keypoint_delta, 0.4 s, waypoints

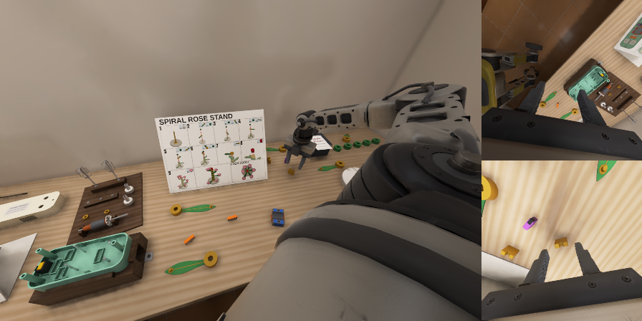R 235 483 516, 0 100 0, 78 0 -62, 48. L -347 204 -19, 0 100 0, -71 0 71, 60. Base. Head -45 42. Camera 548, 0 67 74, 100 0 0

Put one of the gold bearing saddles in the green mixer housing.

R498536500500499499501499500 L500500500 B500500500 E500500
